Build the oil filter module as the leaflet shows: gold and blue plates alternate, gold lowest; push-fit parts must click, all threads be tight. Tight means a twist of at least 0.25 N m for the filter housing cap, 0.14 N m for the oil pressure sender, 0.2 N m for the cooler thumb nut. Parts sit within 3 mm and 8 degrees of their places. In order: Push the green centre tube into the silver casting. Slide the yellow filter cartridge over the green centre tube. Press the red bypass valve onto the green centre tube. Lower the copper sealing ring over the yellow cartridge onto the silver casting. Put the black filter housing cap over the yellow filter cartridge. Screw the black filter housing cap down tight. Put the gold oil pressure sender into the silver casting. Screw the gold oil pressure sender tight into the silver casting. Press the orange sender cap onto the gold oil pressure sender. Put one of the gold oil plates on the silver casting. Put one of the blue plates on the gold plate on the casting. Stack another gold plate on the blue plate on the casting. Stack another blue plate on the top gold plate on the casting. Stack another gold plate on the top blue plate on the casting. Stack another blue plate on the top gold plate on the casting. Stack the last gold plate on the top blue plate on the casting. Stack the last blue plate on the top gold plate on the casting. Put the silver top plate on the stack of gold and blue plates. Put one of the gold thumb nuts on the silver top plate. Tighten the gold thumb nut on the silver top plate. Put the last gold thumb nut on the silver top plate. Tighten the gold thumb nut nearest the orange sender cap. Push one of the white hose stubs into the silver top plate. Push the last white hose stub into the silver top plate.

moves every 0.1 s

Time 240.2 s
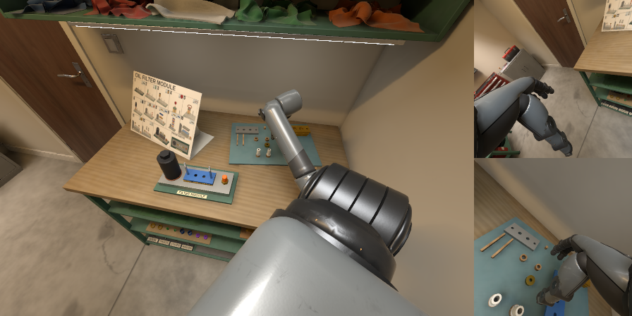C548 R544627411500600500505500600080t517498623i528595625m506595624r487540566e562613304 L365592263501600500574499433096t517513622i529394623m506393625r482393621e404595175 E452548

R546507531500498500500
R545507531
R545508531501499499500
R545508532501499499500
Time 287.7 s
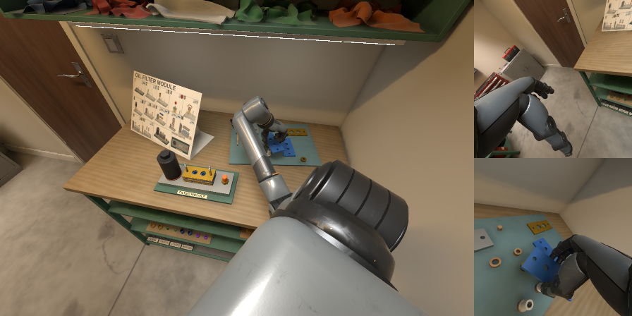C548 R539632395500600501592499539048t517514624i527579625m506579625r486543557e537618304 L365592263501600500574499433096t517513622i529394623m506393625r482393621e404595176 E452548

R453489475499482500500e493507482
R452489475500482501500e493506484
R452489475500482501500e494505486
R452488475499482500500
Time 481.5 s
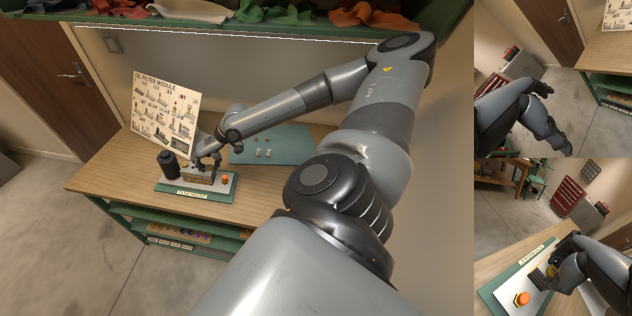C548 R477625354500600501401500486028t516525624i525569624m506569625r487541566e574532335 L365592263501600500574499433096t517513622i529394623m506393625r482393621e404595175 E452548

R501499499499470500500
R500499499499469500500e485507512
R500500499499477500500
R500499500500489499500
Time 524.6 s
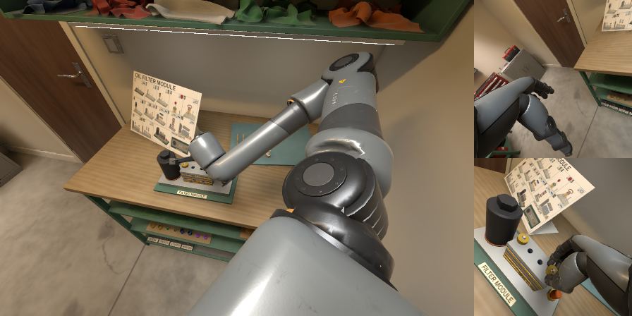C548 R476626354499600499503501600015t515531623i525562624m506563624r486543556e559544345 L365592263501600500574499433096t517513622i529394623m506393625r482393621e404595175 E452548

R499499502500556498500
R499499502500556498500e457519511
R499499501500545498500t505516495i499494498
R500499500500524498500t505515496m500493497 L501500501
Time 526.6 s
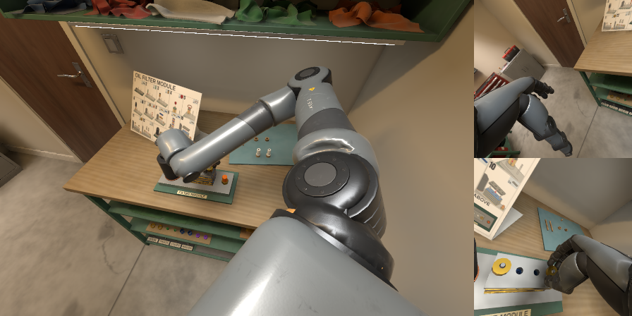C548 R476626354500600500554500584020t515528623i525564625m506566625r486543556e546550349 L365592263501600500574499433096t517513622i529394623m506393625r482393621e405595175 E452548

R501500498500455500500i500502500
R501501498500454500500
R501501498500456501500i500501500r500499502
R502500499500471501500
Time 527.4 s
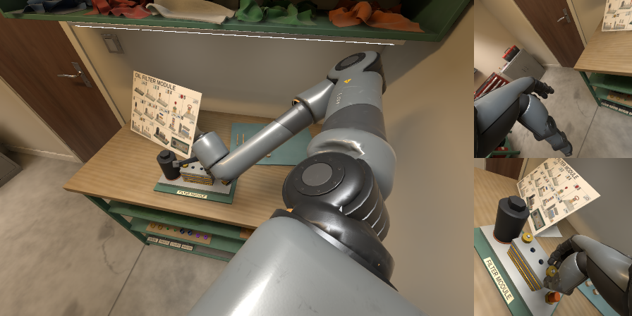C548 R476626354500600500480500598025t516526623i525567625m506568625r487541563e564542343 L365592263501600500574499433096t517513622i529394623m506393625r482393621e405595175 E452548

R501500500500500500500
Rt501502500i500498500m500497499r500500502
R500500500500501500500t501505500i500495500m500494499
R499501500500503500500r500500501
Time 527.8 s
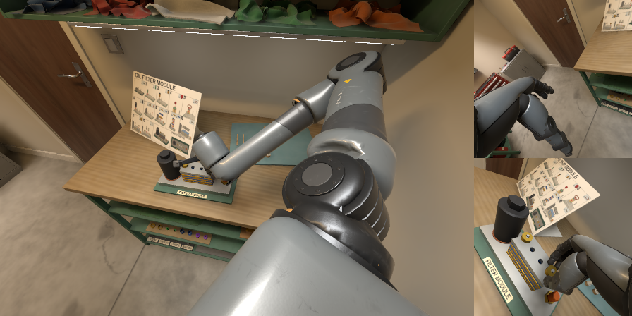C548 R476626354500600500481500598021t517528623i525565625m506566625r487541566e564542343 L365592263501600500574499433096t517513622i529394623m506393625r482393621e404595175 E452548

R499500500500504500500t500504500i500495500m500501500
R500500500500503500500t501512496i500495498m500494497r500500499
R500500500500503500500t503526490i499488495m500487494r500500497
R500500500500503500500t503526490m500486494
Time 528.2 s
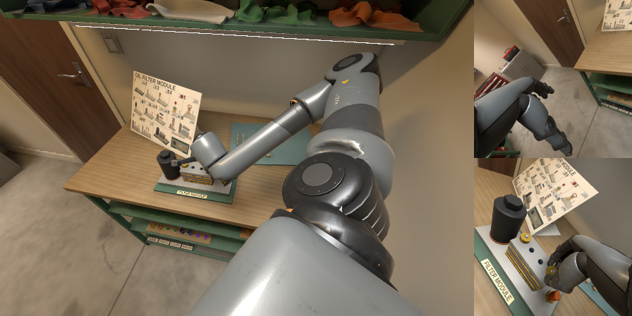C548 R476626354500600500486500599016t517531623i525562624m506565624r487541565e563543343 L365592263501600500574499433096t517513622i529394623m506393625r482393621e404595175 E452548

R500499500500504500500t503525490i499488496r500500497
R500499501500505500500t504526490m500486494r500500497
R500499501500518500500t504525490r500500497e484505507
R500499501500533500500t505526489r500500497
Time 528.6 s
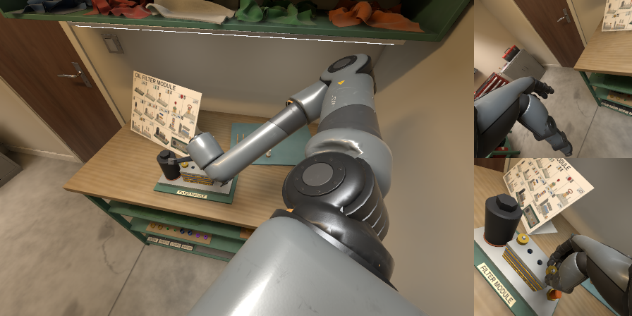C548 R476626354500600500494500600015t516531623i525562624m506564624r487541562e559544345 L365592263501600500574499433096t517513622i529394623m506393625r482393621e404595175 E452548

R500500502500541499500t506528488i499487495m500485494r500500497
R501500502500542499500t507531487i499486495m500484493 L500500501
R502499502500542499500t510532486r500501498e469510508
R503499501500541499500t513531487i499489496
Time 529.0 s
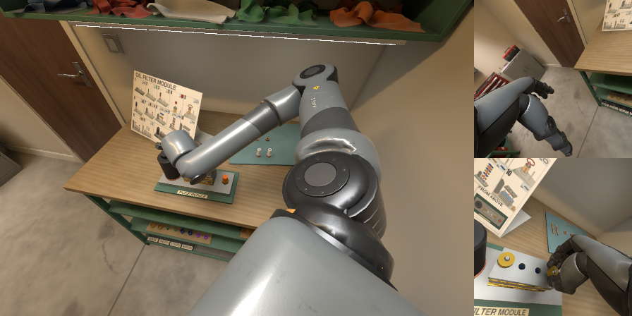C548 R476626355500600500557500582013t513532623i524557623m506565624r487541558e546550349 L365592263501600500574499433096t517513622i529394623m506393625r482393621e405595175 E452548

R504499499500527499500t510527489i499494498r500501499
Rt506524490i500497498m500483493r500501499 L503498499
R506499495500502500500t499517493i500497499m500480491r500501499
Rt497515494m500480492
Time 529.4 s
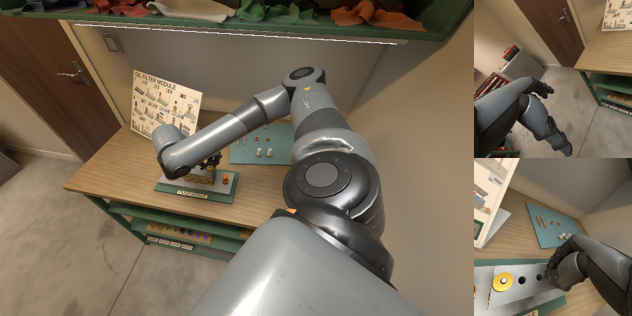C548 R475625355500600501575500566004t522539621i524554621m506565624r487542557e542551349 L366592263501600500574499433096t517513622i529394623m506393625r482393621e405595175 E452548

R505500495i500498500m500481492
Rt497512496i500499500m500486495
R505500495499498499500t499505498i500500499m500495498
R505500495499497499500t500501500i500501500m500501500
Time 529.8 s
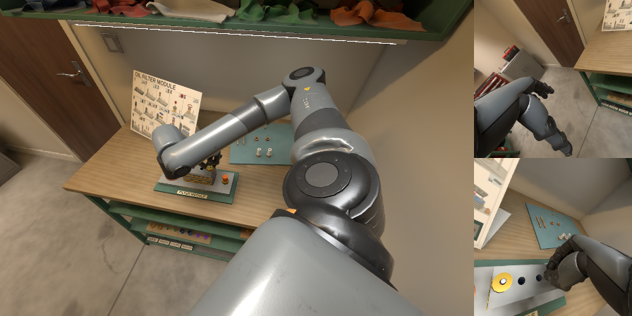C548 R476625355500600501574499567005t522537622i524553621m506565625r486543557e542551349 L366592263501600500574499433096t517513622i529394623m506393625r482393621e405595175 E452548

R505501495499497500500t500500499i500502500m500502499
R504501495499495500500t500499499i500502500m500502499 L502499497
R504501495499483500500t499498499i500503500m500502499
R504500495499470500500t499496500i500504500m500504500
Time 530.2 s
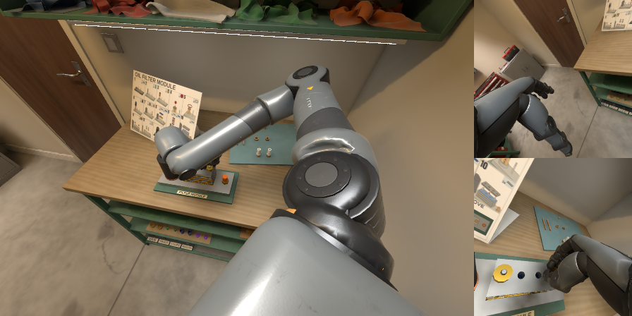C548 R475625355500600500562500579010t523535621i524556622m506568624r486543557e544551349 L366592263501600500574499433096t517513622i529394623m506393625r482393621e405595175 E452548

R504500495500463500500i500504500m500502500
R504501496500462500500t498497500i500503500m500500501
R504501497500462500500t498498500m500498500
R503501498500463500500t498500500m500498500e531481489
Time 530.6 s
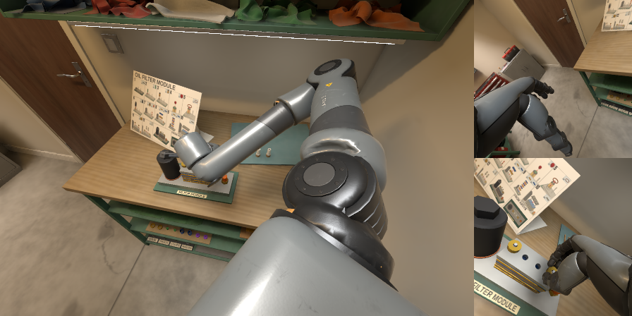C548 R476625354500600501512499599017t523531621i525561622m506568625r486543557e555546347 L365592263501600500574499433096t517513622i529394623m506393625r482393621e404595175 E452548

R502501498500475500500 L500499500
Ri500499500
R502501499499497500500t497502500
Rt497502500i500498500
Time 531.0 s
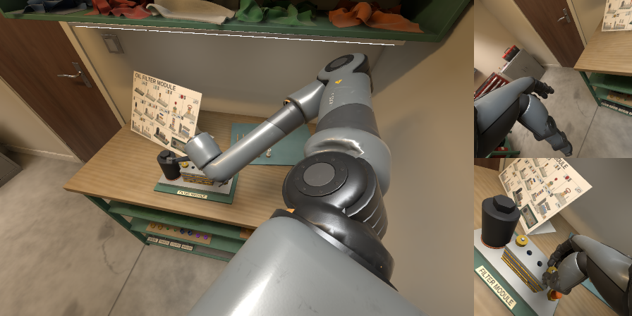C548 R476626354500600500497500600017t523531622i525561622m506568624r486543557e560543345 L365592263501600500574499433096t517513622i529394623m506393625r482393621e405595175 E452548

Ri500497500
Rt493495502i501507502m500498500r500498510
R502501499500500500500t494494502m500495500
R502501500500501500500
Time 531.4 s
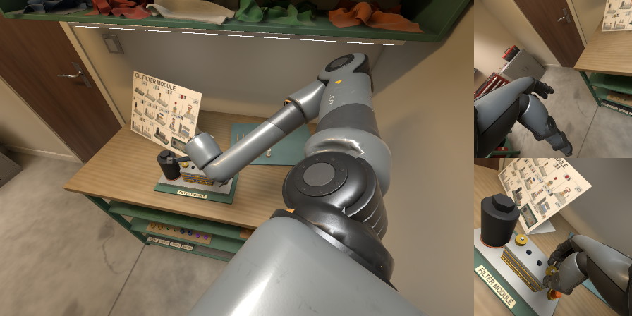C548 R476626354500600500498500600023t517527624i525567624m506565625r487540565e560543345 L365592263501600500574499433096t517513622i529394623m506393625r482393621e404595175 E452548

R500500500500502500500t499500500m500500499
R500500499500503500500t501515496i499494499m500495497r500500499
R499500499500503500500t503530489i499486496m500488494r500500497
R499500499500503500500t504535485i499483494m500484493
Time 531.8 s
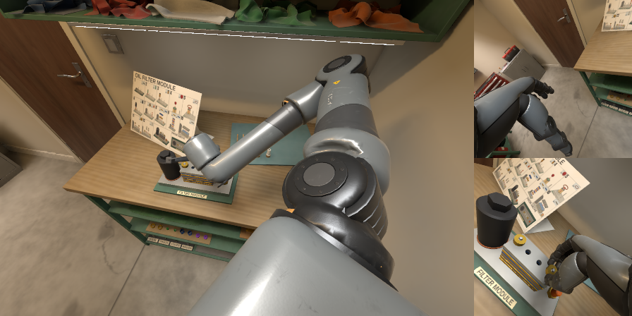C548 R476626354500600500502500600016t517532622i525563624m506564623r487541564e559544345 L365592263501600500574499433096t517513622i529394623m506393625r482393621e404595175 E452548

R500499501500503500500t505535484i499484495m500483493r500500497
R500499501500505500500t506535483i499484494m500482492r500500497
R500499502500518500500
R500499502500533500500r500500497
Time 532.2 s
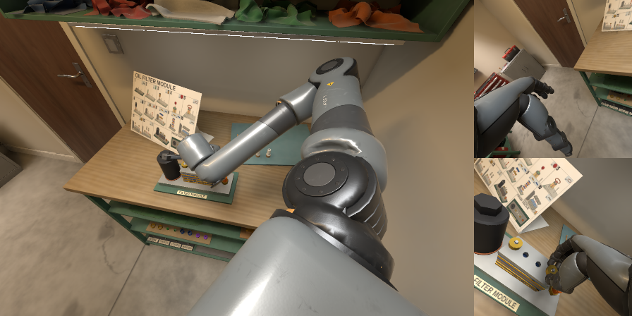C548 R476626354499600500522500598015t514532623i525562623m506563623r487541561e556546347 L365592263501600500574499433096t517513622i529394623m506393625r482393621e404595175 E452548

R500500502500541499500t507534484i499486495m500483492
R501500502500540499500t510533484i499487495m500483492r500501497
R502499501500527499500t513531486i499489496m500483492 L502500501
Rt515530487i499490496m500484493r500501498
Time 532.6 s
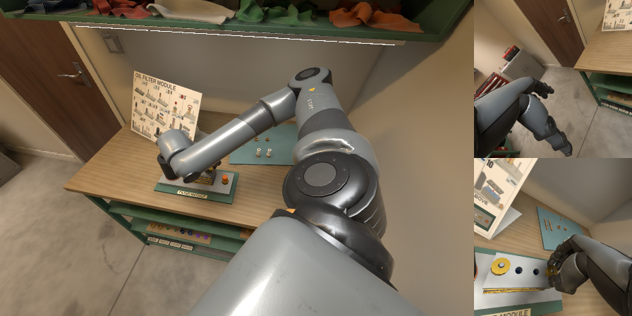C548 R476626354500600500563500578014t509532622i525562623m506564624r487542558e545551349 L366592263501600500574499433096t517513622i529394623m506393625r482393621e405595175 E452548

Rt516529488i499490497m500485493r500501499
Rt515528488m500487494r500501499
R498499502t512523492i499491497m500491496 L499500500
R498499503501499500500t504509498i500496499m500497499
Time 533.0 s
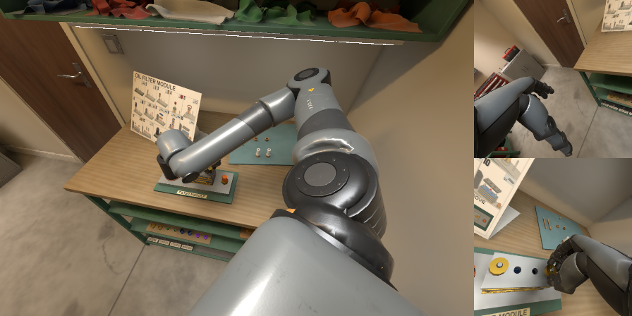C548 R476626354501600500563500578014t511532622i525564624m506561623r486543557e544552350 L365592263501600500574499433096t517513622i529394623m506393625r482393621e404595176 E452548

R499499503501498501500t499500500i500499500m500501501r500499500
R499500502500497501500t499499500i500501500m500502500
R498500502500495500500t500499500i500502500m500502500
R498500501500481500500t501499499i500502499m500503499e511491499
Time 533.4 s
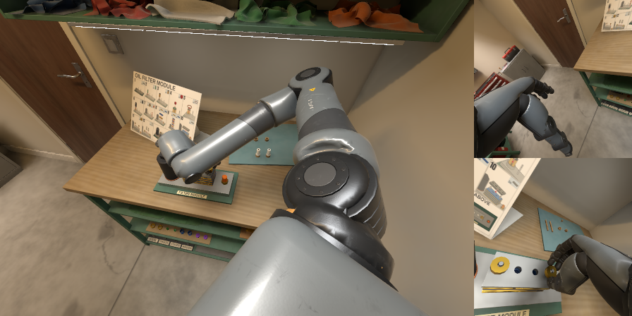C548 R476626354500600500557499582020t509528623i525565624m506564624r487542557e545551349 L365592263501600500574499433096t517513622i529394623m506393625r482393621e404595175 E452548

R499500500499464500500i500502500m500502500
R501500498500456500500t501500499i500500499m500502500
R502500498500457501500i500498500m500501500
R501500498500471501500m500499500
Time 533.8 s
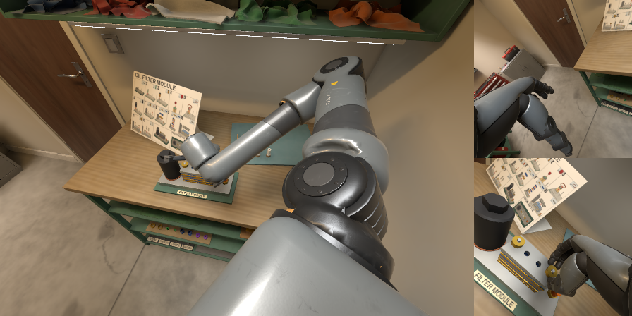C548 R476626354500600500501500600022t510527622i525565623m506566623r487542557e557545346 L365592263501600500574499433096t517513622i529394623m506393625r482393621e404595176 E452548

R501500499t507498502i500505502m500502501r500499508 L500500501
Rt507503501i500503501m500500501r500499509
R499500500t505499501i500502501m500502501r500499508 L498501500
Rt501501500i500498500m500499500 L500500499
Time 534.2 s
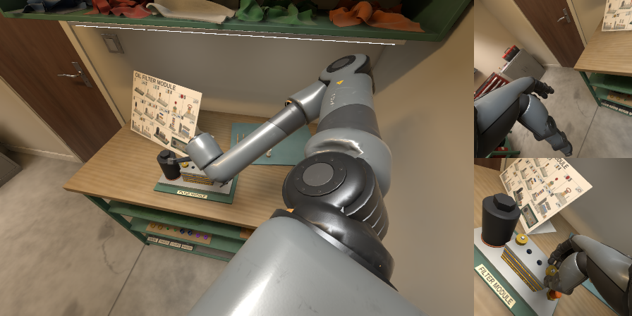C548 R476626354500600500496500600024t517528623i525568625m506567624r487540566e561544344 L365592263501600500574499433096t517513622i529394623m506393625r482393621e404595175 E452548

R499500500500501500500t500504500i500495500m500495500
R499500500500502500500t500504500i500495500m500495500
R499500500500503500500i500495500m500501500
R499500500500503500500t501505499i500498499m500497499
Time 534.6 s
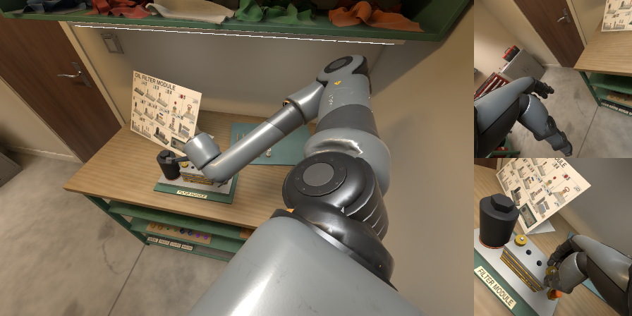C548 R476626354500600500500500600019t516529624i525563625m506566625r487540566e559544345 L365592263501600500574499433096t517513622i529394623m506393625r482393621e404595175 E452548

R499500500499503500500t502521493i499491496m500489495r500500498
R500500500500503500500t504528489i499488495m500485493r500500497
R500500500500503500500
R500500501500505500500t504527489i499489496m500485494r500500497
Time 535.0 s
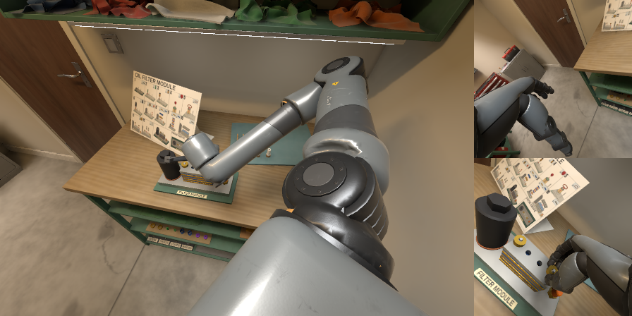C548 R476626354500600500504500600015t516531623i525561623m506565624r487540564e558545345 L365592263501600500574499433096t517513622i529394623m506393625r482393621e404595175 E452548

R500499501500518500500t505528488i499488496m500484494r500500497
R500499502500534500500t506532486i499486495m500483493r500500497e473509510
R500500503500541500500t507534484i499484494m500481491r500500497
R501500502500541499500i499486495
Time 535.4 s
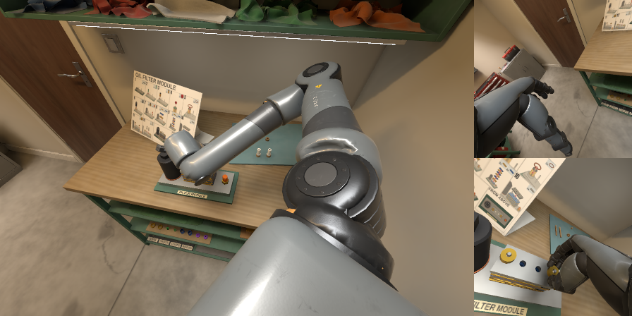C548 R476626354499600500550500587014t508532622i525558623m506565625r487540560e549548349 L366592263501600500574499433096t517513622i529394623m506393625r482393621e405595175 E452548

R503499501500527499500t513532486i499490496m500482492r500501497 L501499501
Rt513528488i499494497m500483493 L502499501
R505499499500502500500t507524490i500497499
Rt506523491r500501499
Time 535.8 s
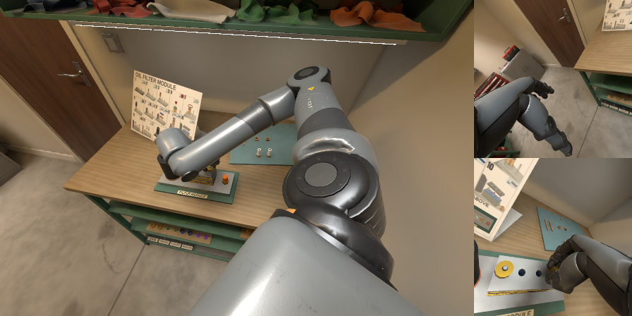C548 R475626355499600500563500577012t516533622i524557623m506566625r487541557e545551349 L366592263501600500574499433096t517513622i529394623m506393625r482393621e405595175 E452548

Rt504519493i500498499m500486494
R505500498500499499500t502507498i500499499m500495498
R505500498500498499500t500499500i500500499m500501500r500499501
R505500498499498500500i500501500m500501500
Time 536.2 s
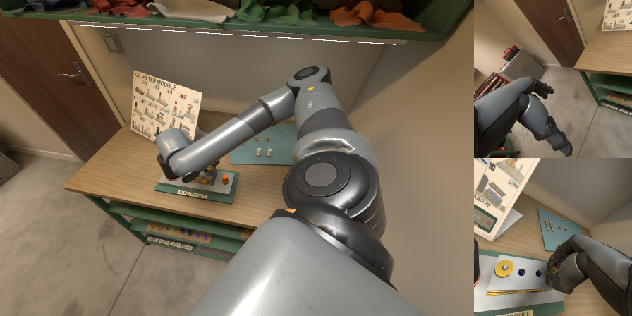C548 R476626355500600500562500578015t516530623i525558622m506567625r487541557e545551349 L366592263501600500574499433096t517513622i529394623m506393625r482393621e405595175 E452548

R505499498499495500500t500499500i500502500m500502500
R504500497500480500500t500499499i500502500m500503500
R502501497500464500500t500499499i500502500 L501499498
R501500497500456500500m500501500e531484490
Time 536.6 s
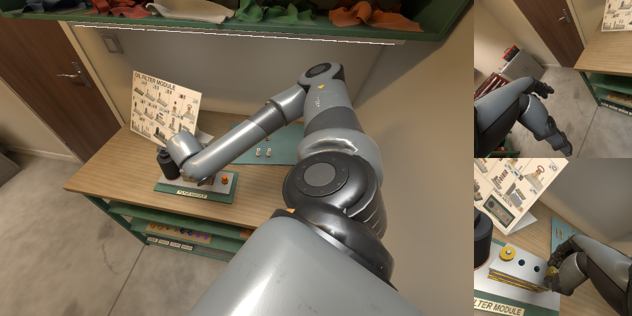C548 R476626354500600500531500595023t517527623i525562623m506570625r487541558e550549348 L365592263501600500574499433096t517513622i529394623m506393625r482393621e404595175 E452548

R501500497500455500500t499501499m500499500
R501500498500469500500i500499499
Rt499502500i500498499
Rt501500501i500503501m500499499r500499509
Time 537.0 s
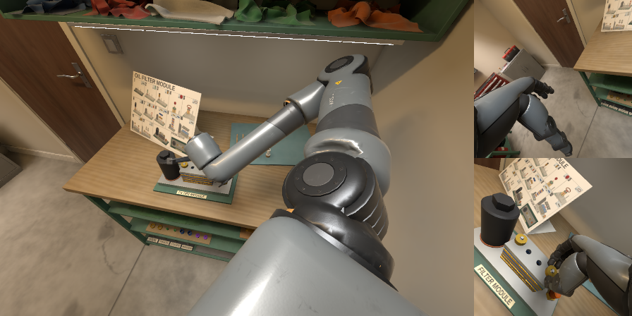C548 R476626354500600500496500600022t516528622i525563623m506568625r487541558e559544345 L365592263501600500574499433096t517513622i529394623m506393625r482393621e404595175 E452548

Rt501503500i500501501m500497499r500500507
Ri500501501r500501502
Rt500498501i500503501m500500501r500500503
Ri500498501m500497501
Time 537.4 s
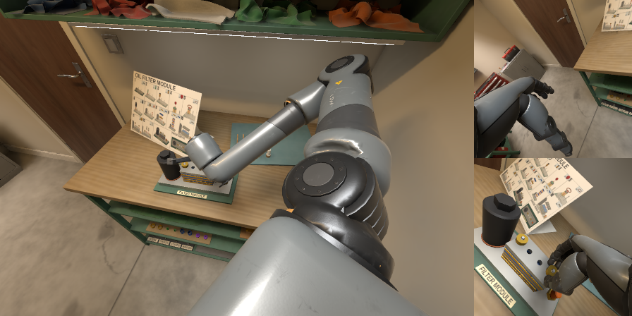C548 R476626354500600500496500600023t517527623i525566624m506567625r487540565e560544345 L365592263501600500574499433096t517513622i529394623m506393625r482393621e404595175 E452548

R500500500500501500500t500497501m500501500
R499500500500503500500i500495500
R499500500500503500500t501513497i500494498m500493498r500500499
R499499500500503500500t503529490i499488495m500485495r500500497
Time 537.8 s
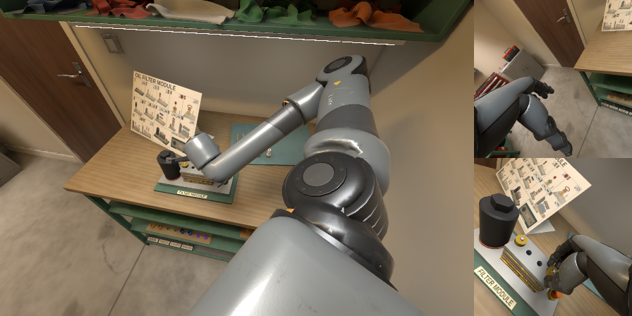C548 R476626354500600500500500600017t517529623i525561624m506565624r487540566e559544345 L365592263501600500574499433096t517513622i529394623m506393625r482393621e405595175 E452548

R500499499500503500500t504534486i499485494m500483493
R500499500500504500500t503526490i499489496m500486494r500500497
R500499500500504500500t504526490i499488496m500485494r500500497
R501499501500511500500t505530488i499486495m500483493r500500497 L500500500
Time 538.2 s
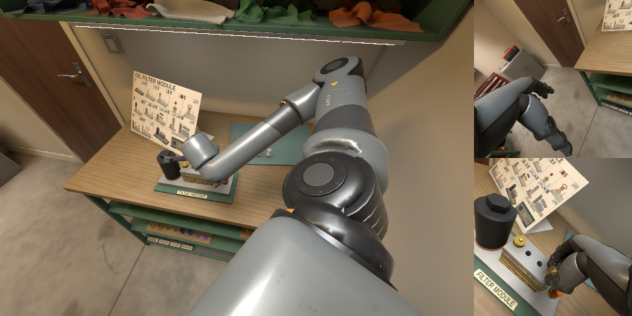C548 R476626354500600500506500600015t516531623i525560624m506564624r487540562e558545346 L365592263501600500574499433096t517513622i529394623m506393625r482393621e404595175 E452548

R501499502500526500500t505532486i499485494m500482492r500500497
R501500502500538500500r500500497e471511510
R501500502500542500500t508531487i499487495m500483492
R502499501500534499500t511529489i499490496m500484493r500501498 L501499501
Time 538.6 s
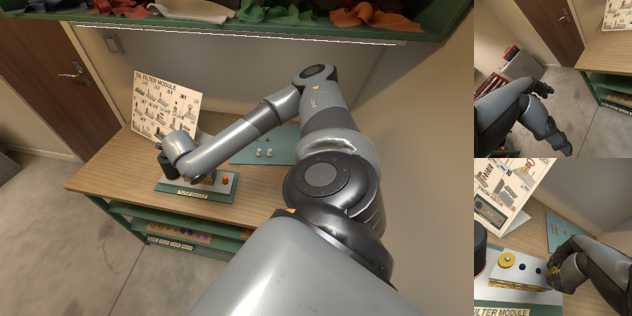C548 R476626355499600500556500583012t514532622i524556623m506565625r487540559e548549349 L366592263501600500574499433096t517513622i529394623m506393625r482393621e405595175 E452548

R504499500500518499500t511526490i500494497m500485493r500501498
Rt505522492i500497499m500485494
Rt505521492i500499499r500501499
Rt505520493
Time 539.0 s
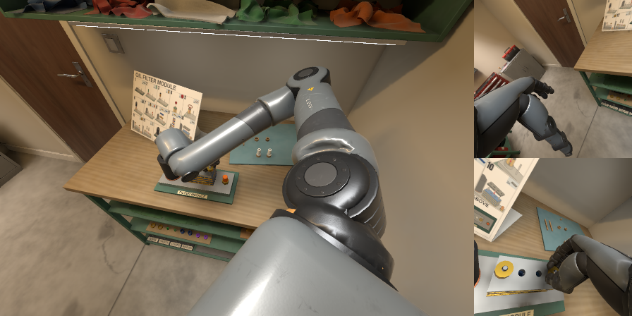C548 R475626355500600500563500577012t516532623i524556622m506566625r487542557e545551349 L366592263501600500574499433096t517513622i529394623m506393625r482393621e405595175 E452548

R505499498500503500500t506528488i499493497m500481491r500502499
R505499498500507500500t507534484i499490496m500478489
R506499497499510499500t507535482m500477488
R506499496499511499500t508537482i499489496m500475488
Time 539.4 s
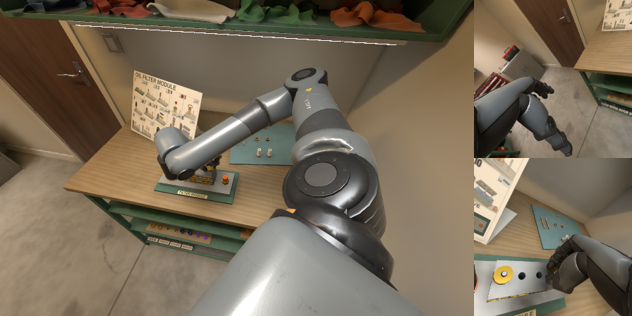C548 R476626355500600500571500570008t518535622i524553622m506565625r486543556e544552349 L366592263501600500574499433096t517513622i529394623m506393625r482393621e405595175 E452548

R507499495500509500500i499490496
Rt501529485i499490496m500477490
Rt499527487i499491496m500478491
Rt499525488i499493497m500480492
Rt499522490i500495498m500481492
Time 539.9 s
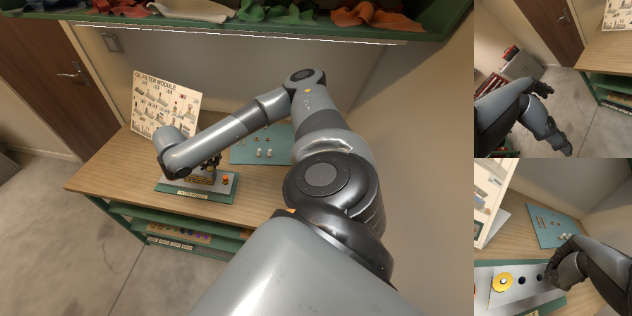C548 R476626355499600501575500566003t522538622i524551622m506565626r486543556e543552349 L366592263501600500574499433096t517513622i529394623m506393625r482393621e405595175 E452548

Rt498519492i500497499m500483493
Rt498516494i500498499m500485494 L503498497
R506500494t499509497i500499499m500491497
R504501494t500501500i500499500m500499500 L502498496
R504501495t500500499i500501500m500501500
Rt500499499i500502500m500501499
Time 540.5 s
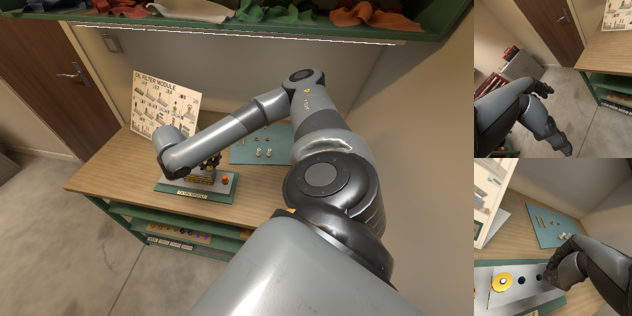C548 R475626355499600501575500566006t523537622i524552622m506567626r486543556e542552349 L365592263501600500574499433096t517513622i529394623m506393625r482393621e405595175 E452548

Rt499499499i500502500m500501499
Rt499498500i500503500m500502500
R504500496t497490501i501513502m500506500r500499503
Rt495488502i502517503m500505499r500499505
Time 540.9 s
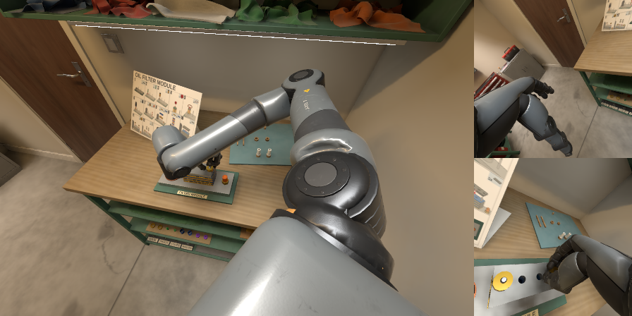C548 R475626355500600501575500566017t521531622i524557622m506571625r487542558e542552350 L365592263501600500574499433096t517513622i529394623m506393625r482393621e405595175 E452548

Ri502520503m500501499r500499505
Rt497495501i501513502m500500499r500499505
Ri500503501m500499500r500499505
Ri500498500r500499504
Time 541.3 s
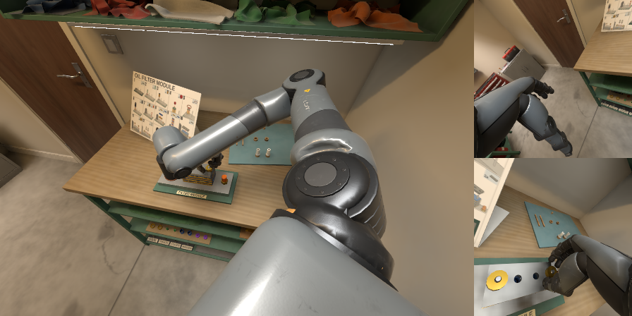C548 R476626355500600500575500566032t517523623i526573625m506571625r487541565e542553350 L365592263501600500574499433096t517513622i529394623m506393625r482393621e404595175 E452548

Rr500499503
hold
hold
hold
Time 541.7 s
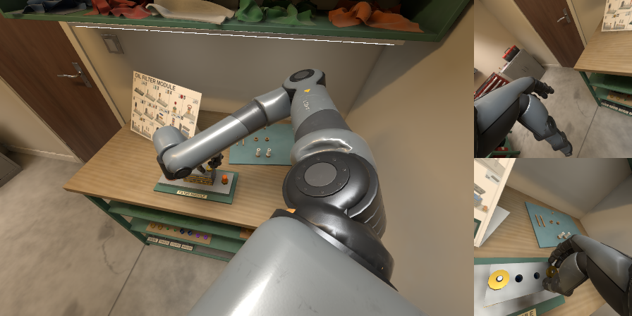C548 R476626355500600500575500566031t517523623i526571625m506571625r487540567e542553350 L365592263501600500574499433096t517513622i529394623m506393625r482393621e404595175 E452548

hold
Re502509499
Re505521497
Re506525496
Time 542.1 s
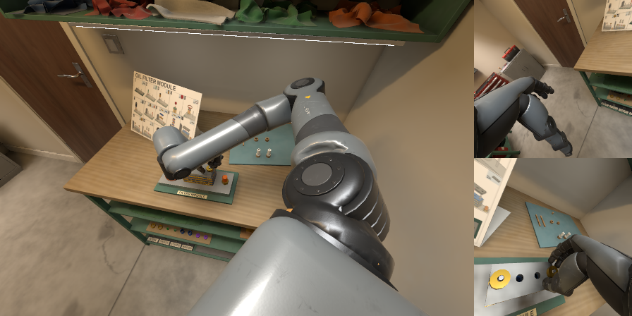C548 R476626354500600500575500566031t517523623i526571625m506571625r487540567e543557349 L365593263501600500574499433096t517513622i529394623m506393625r482393621e405595175 E452548

Re505523496
hold
hold
R500499500 L500500501
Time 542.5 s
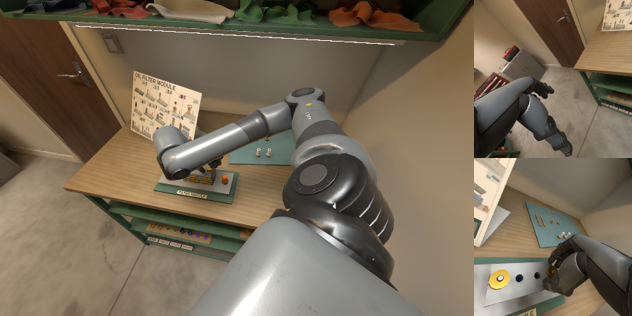C548 R476626354500600500575500566031t517523623i526571625m506571625r487540567e544562348 L365592263501600500574499433096t517513622i529394623m506393625r482393621e404595175 E452548

hold
hold
R500500500 L500500499
R500500500500493500500
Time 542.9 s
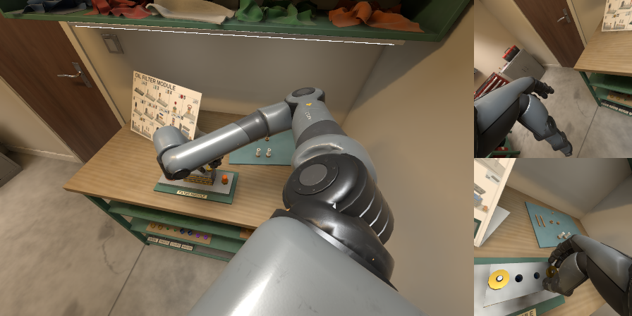C548 R476626354500600500574500567031t517523623i526571625m506571625r487540567e544562348 L365592263501600500574499433096t517513622i529394623m506393625r482393621e404595175 E452548

R500500499500479500500t500507499i500497500m500496499r500500499
R501500498500467500500t500501500i500499500m500498500r500500501
R501500498500463500500t500504499i500498499m500498499r500500499
R501500499500463500500t501513497i499493499m500493498r500500498
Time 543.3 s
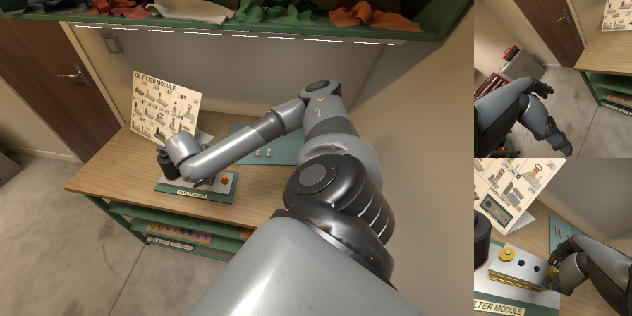C548 R476626354500600500535500594025t517527623i525568624m506568624r487540566e552558347 L365592263501600500574499433096t517513622i529394623m506393625r482393621e404595175 E452548

R501500499500463500500t500501500i500500501m500499500r500501500
R501500499500470500500t500507499i500498500m500497500r500500499
R501500500500484501500t499496501i500502500m500503501r500500501
Rt499495501i500501500m500502501
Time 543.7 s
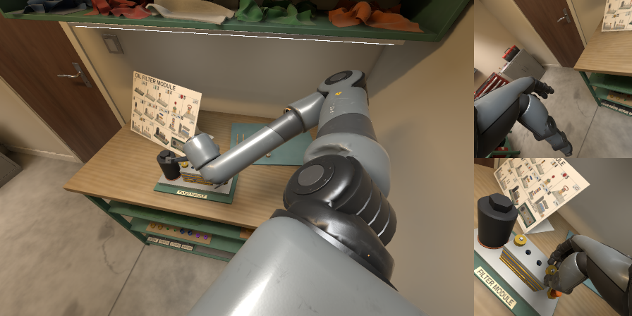C548 R476626354500600500500500600022t517528623i525567624m506567624r487540566e561551344 L365592263501600500574499433096t517513622i529394623m506393625r482393621e404595175 E452548

Rt499494501m500503501
R499500500t500498500m500501500r500500501
hold
Rt500501500m500499500
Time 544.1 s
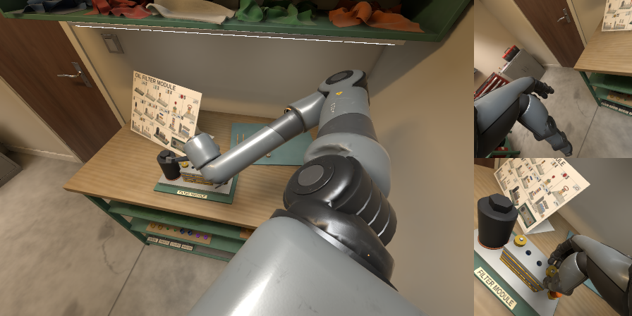C548 R476626354500600500501500600027t517525624i525568625m506569624r487540567e562551344 L365592263501600500574499433096t517513622i529394623m506393625r482393621e404595175 E452548

R500500500
R500501500
hold
hold
hold
